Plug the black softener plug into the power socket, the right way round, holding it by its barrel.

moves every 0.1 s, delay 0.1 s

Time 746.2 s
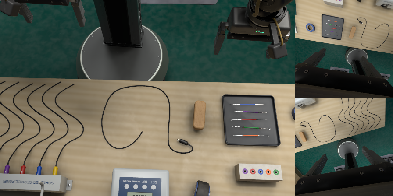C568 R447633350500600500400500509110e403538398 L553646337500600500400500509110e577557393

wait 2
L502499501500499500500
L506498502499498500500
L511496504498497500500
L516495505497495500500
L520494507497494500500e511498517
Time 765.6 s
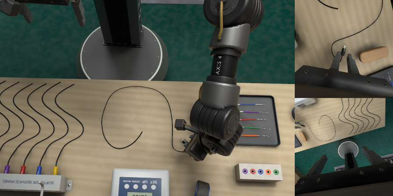C568 R447633350500600500400500509110e403538398 L529715300477596516558500582021e544621350

hold
hold
hold
hold
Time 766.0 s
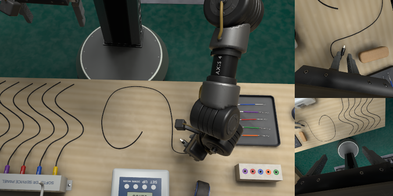C568 R447633351500600500400500509110e403538398 L529715301477596516558500582021e544621350

hold
hold
hold
hold
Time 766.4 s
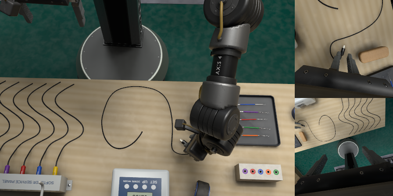C568 R447633350500600500400500509110e403538398 L529715301477596516558500582021e544621350

hold
hold
hold
hold
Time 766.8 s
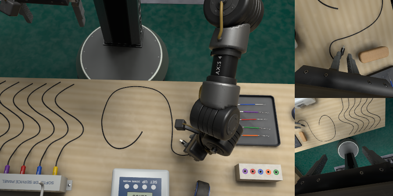C568 R447633350500600500400500509110e403538398 L529715300477596516558500582021e544621350

hold
hold
hold
hold
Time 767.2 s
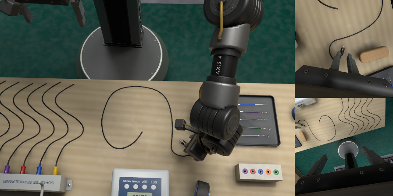C568 R447633350500600500400500509110e403538398 L529715301477596516558500582021e544621350

hold
hold
hold
hold
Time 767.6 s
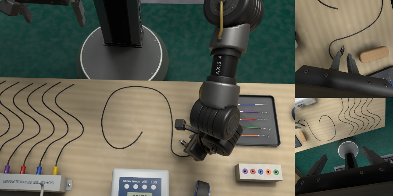C568 R447633350500600500400500509110e403538398 L529715301477596516558500582021e544621350

hold
hold
hold
hold
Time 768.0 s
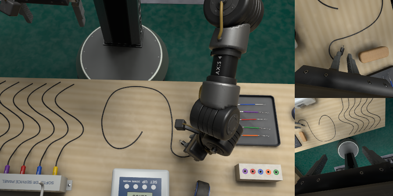C568 R447633350500600500400500509110e403538398 L529715301477596516558500582021e544621350

hold
hold
hold
hold
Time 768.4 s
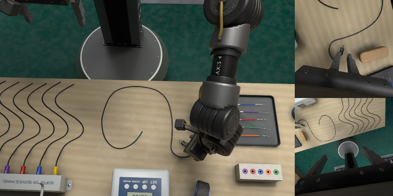C568 R447633350500600500400500509110e403538398 L529715301477596516558500582021e544621350

hold
hold
hold
hold
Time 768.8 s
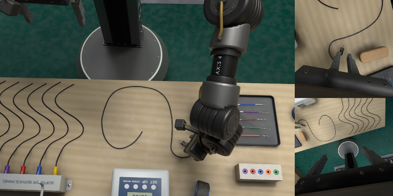C568 R447633350500600500400500509110e403538398 L529715301477596516558500582021e544621350

hold
hold
hold
hold
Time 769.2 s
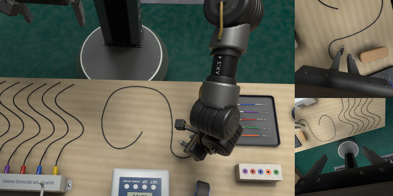C568 R447633350500600500400500509110e403538398 L529715300477596516558500582021e544621350

hold
hold
hold
hold
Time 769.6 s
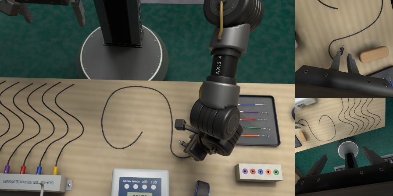C568 R447633350500600500400500509110e403538398 L529715301477596516558500582021e544621350

hold
hold
L497500500500500499479
L495500499500501499500
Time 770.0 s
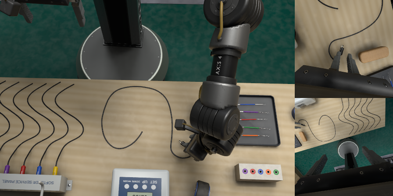C568 R447633350500600500400500509110e403538398 L529715301477596516558500582021e544621350

L490500498500503500500
L489500498500504500500
L489503498500504500500
L492505499500503500500
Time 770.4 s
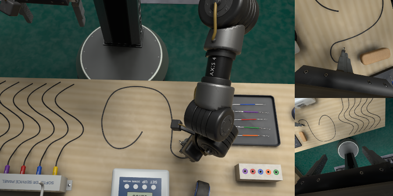C568 R447633350500600500400500509110e403538398 L526715300478596517560500580000e540622349

L495508500500502500500
L499509500
L503507504
L506503507
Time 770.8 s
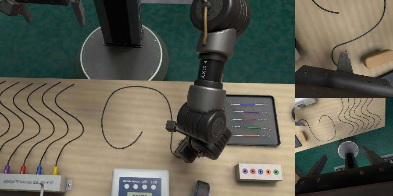C568 R447633350500600500400500509110e403538398 L524718300479596517563500578000e537624348

L508502510
L508502511
L507502509
L505501507
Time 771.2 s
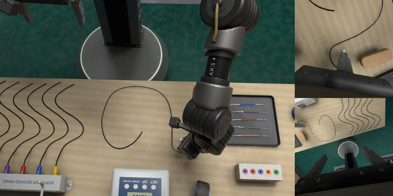C568 R447633351500600500400500509110e403538398 L526718303479596517563500578000e543623350

hold
hold
hold
hold
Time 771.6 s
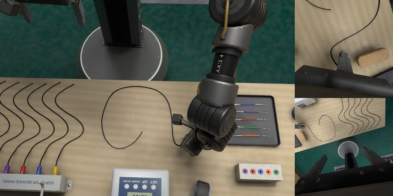C568 R447633351500600500400500509110e403538398 L528718304479596517563500578000e546622350

L501496499500500500521
L501491497500501500500
L502490491500502500500
L503493486500504500500
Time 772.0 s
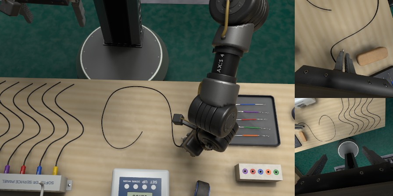C568 R447633350500600500400500509110e403538398 L528717304479596517563500578015e546621350

L503496487
L501498493500502500500
hold
hold
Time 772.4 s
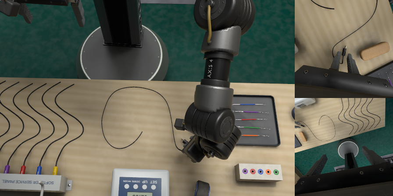C568 R446633350500600500400500509110e403538398 L529715300479596518566500575021e539622349

hold
hold
hold
hold
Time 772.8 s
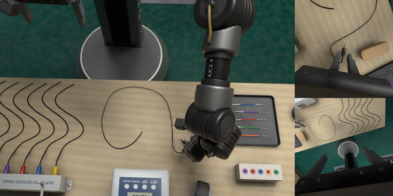C568 R447633351500600500400500509110e403538398 L529715300479596518566500575021e539622349

hold
L500504498500499500496
L500508496
L501513496
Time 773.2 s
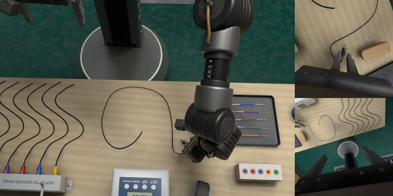C568 R447633351500600500400500509110e403538398 L529716299479596518565500576017e539623348

L502515496
L503513497
L503507497
L502503498
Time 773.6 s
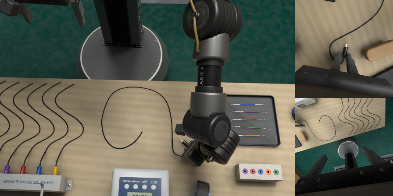C568 R447633350500600500400500509110e403538398 L530721298479596518565500576017e534630348

hold
hold
hold
L500500500500499500500
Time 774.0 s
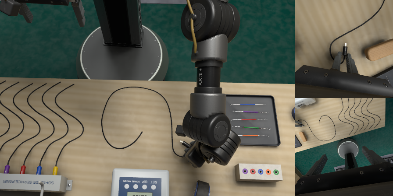C568 R447633350500600500400500509110e403538398 L530722297479596518565500576017e533631349

hold
hold
hold
hold
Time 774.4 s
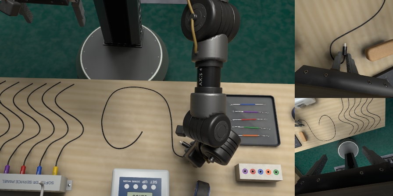C568 R447633351500600500400500509110e403538398 L530722297479596518565500576017e533631349

hold
hold
hold
hold
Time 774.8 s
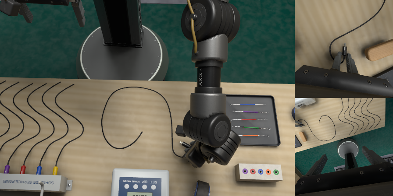C568 R447633351500600500400500509110e403538398 L530722297479596518565500576017e533631349

hold
hold
hold
hold
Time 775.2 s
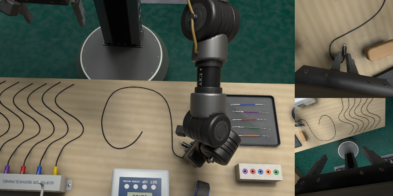C568 R447633351500600500400500509110e403538398 L530722297479596518565500576017e533631349

hold
hold
hold
hold
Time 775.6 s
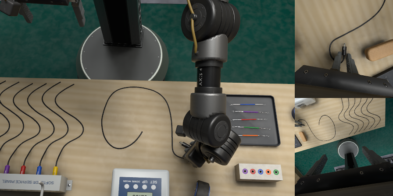C568 R447633351500600500400500509110e403538398 L530722297479596518565500576017e533631349

hold
hold
hold
hold
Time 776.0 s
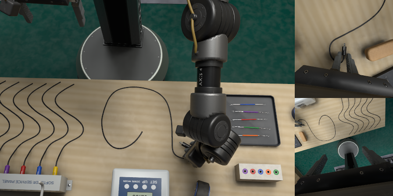C568 R447633351500600500400500509110e403538398 L530722297479596518565500576017e533631349

hold
L501500500
L502500499
hold
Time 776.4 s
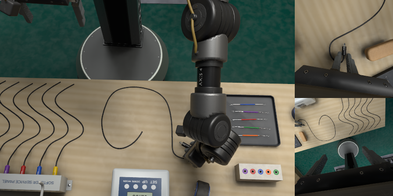C568 R447633350500600500400500509110e403538398 L530722297479596518565500576017e533631349

hold
hold
hold
L500500500500500500483
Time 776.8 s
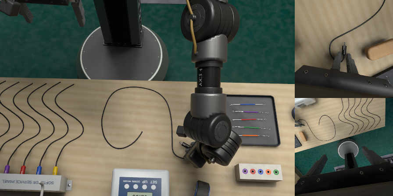C568 R447633350500600500400500509110e403538398 L531722297479596518565500576017e533632349

hold
hold
hold
hold
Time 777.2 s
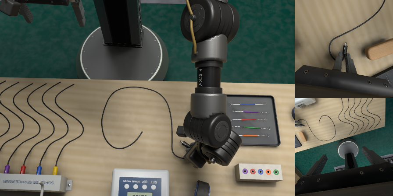C568 R447633350500600500400500509110e403538398 L531722297479596518565500576012e533632349

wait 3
L500491500
L499482500500499500500
L496470499499493500500
L491465500498485501500
L488470500497478501500
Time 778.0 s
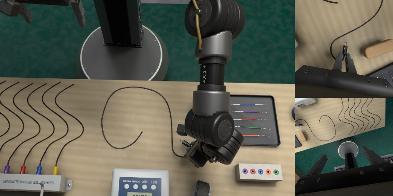C568 R447633350500600500400500509110e403538398 L530716297478596517562500578012e536626348

L485481499496473502500
L484490498495470502500
L484492497495469502500
L484494497494469501500
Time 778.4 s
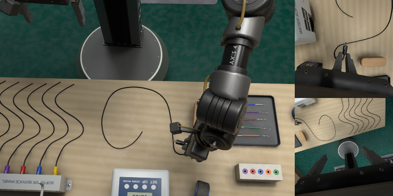C568 R447633351500600500400500509110e403538398 L525707296474596503532506595012e553619352

L484496497495469500500
L484497497495469500500
L485498497495469500500e509503505
L486499498494469499500e504504502
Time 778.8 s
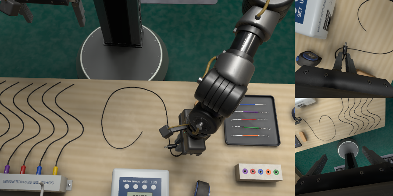C568 R447633351500600500400500509110e403538398 L519705295476596485490513599012e563622357

L487499498495469498500
L487500499496469498500
L487502499496469497500
L487503499496469496500
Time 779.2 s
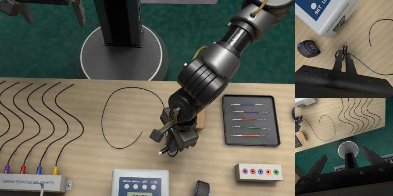C568 R447633351500600500400500509110e403538398 L513705294487595471451520585012e563623357

L487503500496469496500
L487504500497469496500e463502486
L488505501497469496500e455493484
L488505501498469495500e448487484
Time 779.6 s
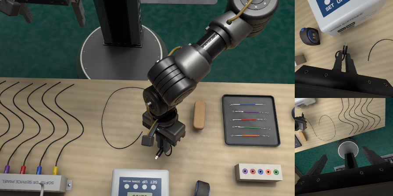C568 R447633350500600500400500509110e403538398 L509706294506593464422526556012e552626352

L488505501498470495500e443487486
L489505496499473495500e445490491
L492504490499479496500e449495494
L495502487499487498500e463498497
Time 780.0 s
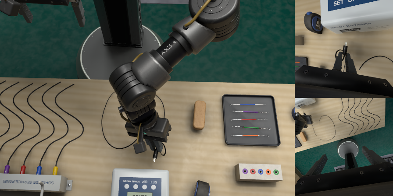C568 R446633351500600500400500509110e403538398 L504709294526591469408533521012e531621347

L498500488e481501499
L500498493
L501500498
hold
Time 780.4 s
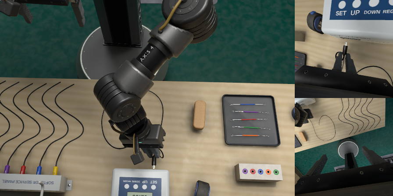C568 R447633350500600500400500509110e403538398 L503709289531591471407535510012e521621346

L500500500
hold
L500500499
L500500498500500501500
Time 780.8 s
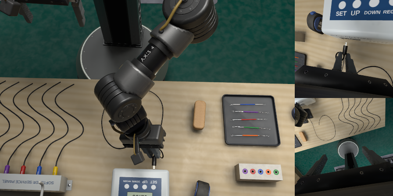C568 R447633350500600500400500509110e403538399 L503709289531591471407535510012e521621346

L500500496500499502500
L499499494500499504500
L499499491500499504500
L500499489
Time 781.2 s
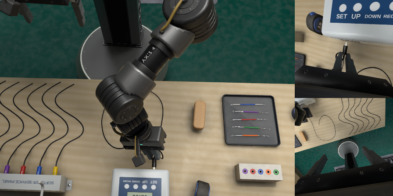C568 R447633350500600500400500509110e403538399 L503709288529592472406532509012e521621346

L499500490
L499500491
L499500493
L500500495
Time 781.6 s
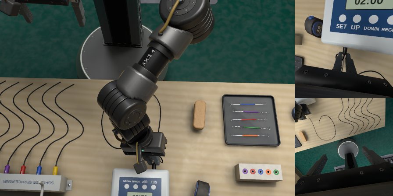C568 R447633350500600500400500509110e403538399 L502709284527592472405530509012e519622347

L500500496
L500500495
L500500495
L500500495
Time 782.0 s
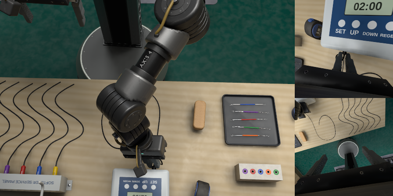C568 R447633351500600500400500509110e403538399 L502709282527592472405530509012e517623347

hold
hold
hold
L500500496
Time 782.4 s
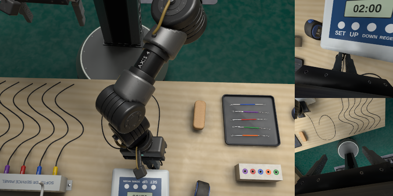C568 R447633351500600500400500509110e403538399 L502709282527592472405530509012e515623347

L500500495
L500500492
L500500490
L500500489
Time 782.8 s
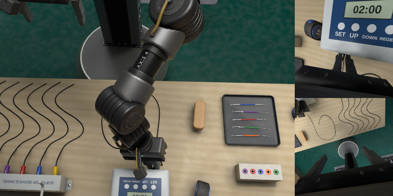C568 R447633351500600500400500509110e403538399 L502709281527592473405530509012e514623347

L499500491
hold
hold
hold
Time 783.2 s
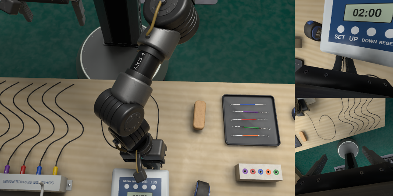C568 R447633351500600500400500509110e403538399 L502709280527593473405530509012e511624347

L500499495
L500499497
L500499499
L500499501
hold
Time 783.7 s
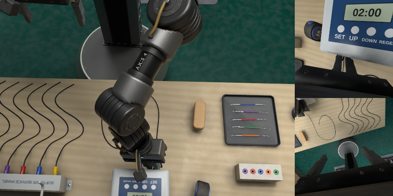C568 R447633350500600500400500509110e403538398 L502709280527592472405530509012e513624347

L499499501
hold
hold
L499499501500500500516
hold
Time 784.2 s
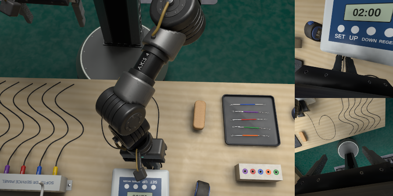C568 R447633350500600500400500509110e403538398 L502709280527592472405530509012e515623347

hold
L500499501
hold
hold
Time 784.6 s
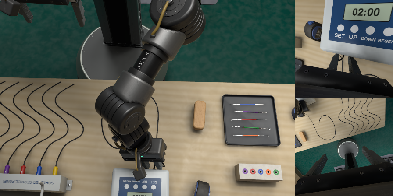C568 R447633351500600500400500509110e403538399 L502709280527592472405530509028e515623347

hold
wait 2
L500496501
L500491502
L499484507499500504500
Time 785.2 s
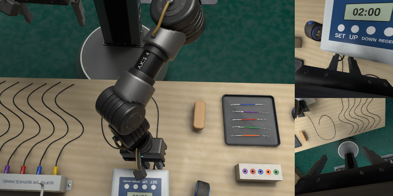C568 R447633351500600500400500509110e403538399 L502709281527592472405530509028e515623347

L499479513497499508500
L499477518495498512500
L499479520494498513500e555485505
L498480521493499515500e556488508
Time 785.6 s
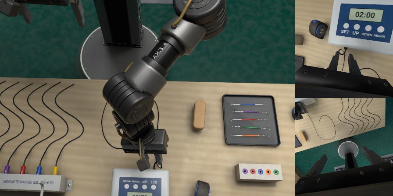C568 R446633350500600500400500509110e403538398 L502702285519593469403522507028e529617347

L496482521494499515500
L497485518495499513500
L498489512497499509500
L499495507
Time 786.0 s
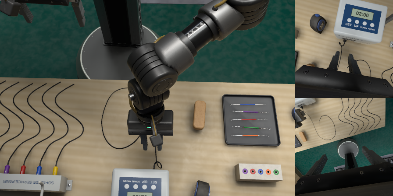C568 R447633351500600500400500509110e403538399 L501694292502592461400504504028e548614351

L499498502
L499500500500500501500
hold
hold
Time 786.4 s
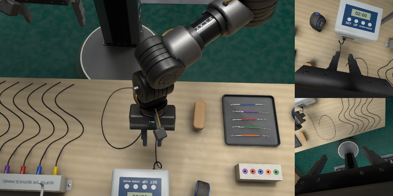C568 R447633350500600500400500509110e403538399 L501693294499591460400500503028e552614352

hold
hold
hold
hold
